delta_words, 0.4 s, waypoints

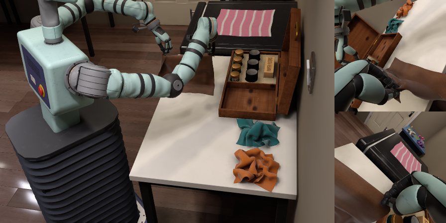R 95 940 1552, -1 100 -1, 28 1 96, 0, tips 12 47 99, 18 36 101, 3 47 106. L -106 941 1598, 0 100 -1, -83 0 55, 0, tips 11 -38 103, 18 -46 106, 4 -43 105. Base. Camera 1087, -6 62 78, 100 10 0

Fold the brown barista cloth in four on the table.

R right 8 down 25 away 33 tipaway 0t504513491i498492495m501488493 L right 7 down 24 away 34 tipaway 0t505474485i498522488m500509495
